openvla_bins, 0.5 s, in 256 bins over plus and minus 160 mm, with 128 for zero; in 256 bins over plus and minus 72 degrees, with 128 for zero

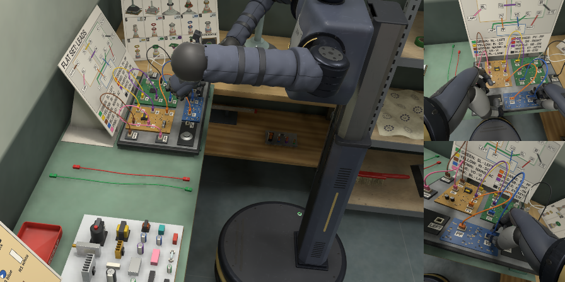R -70 -175 1827, -15 89 44, -97 -21 9, 0, tips 15 37 124, 17 55 126, 7 45 63, -10 43 56, -22 41 51. L -88 -170 1633, 12 31 94, 97 -25 -4, 21, tips 17 -21 106, 17 -72 108, 7 -44 74, -10 -40 66, -21 -39 60. Base. Camera 1899, 7 -75 -65

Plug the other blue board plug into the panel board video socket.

128 133 131 128 128 128 0 128 128 128 128 128 128 128 128 128 128 128 128 128 128 128 128 128 128 128 128 128 57 128 128 128 128 128 128 128 128 128 128 128 128 128 128 128 128 128 128
